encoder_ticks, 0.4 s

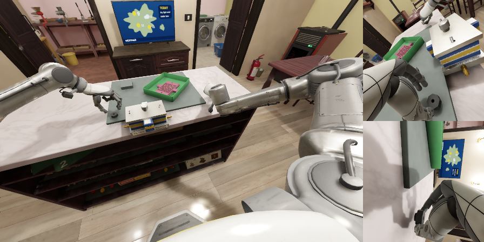R joints 72 77 -99 116 9 -69 55, 679 -437 28, 30 -73 -62, 94 33 6, 15, tips 15 28 134, 17 71 135, 7 48 68, -11 47 60. L joints 70 55 -57 95 100 -63 -22, 696 159 64, 0 0 -100, -31 95 0, 45, tips 14 -20 134, 25 -81 135, 6 -82 135, -11 -43 72. Torso joints 626. Base. Head -19 46. Camera 132 -27 466, 66 -22 -72, -32 -95 0
2868,2926,916,3367,2155,1266,2675,15,15,28,134,17,71,135,7,48,68,-11,47,60,2846,2678,1401,3124,3180,1333,1795,45,14,-20,134,25,-81,135,6,-82,135,-11,-43,72,626,0,0,2048,1836,2568

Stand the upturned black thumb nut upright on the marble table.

2865,2923,916,3364,2152,1267,2677,1,17,43,130,18,57,131,7,48,68,-11,47,60,2846,2677,1401,3124,3180,1333,1795,45,14,-20,134,25,-81,135,6,-82,135,-11,-44,71,626,0,0,2048,1837,2568
